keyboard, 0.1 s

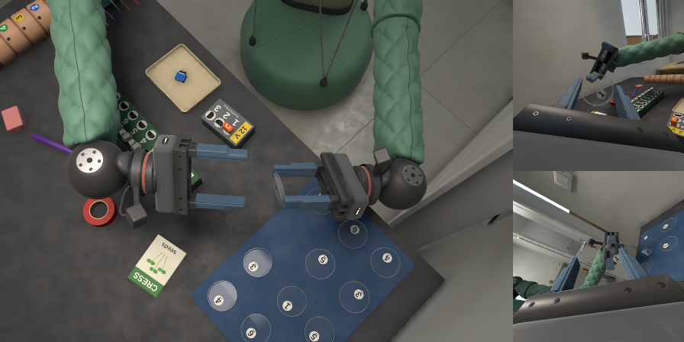R -28 637 193, 100 4 -6, -7 75 -65, 72. L 45 680 195, -96 -26 -9, -20 43 88, 58. Camera 881, 0 95 31, 100 0 0

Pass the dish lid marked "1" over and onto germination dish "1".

R> d2 r1 s2 i2 e2 l1 L> d1 r6 w2 k1 j4 x3
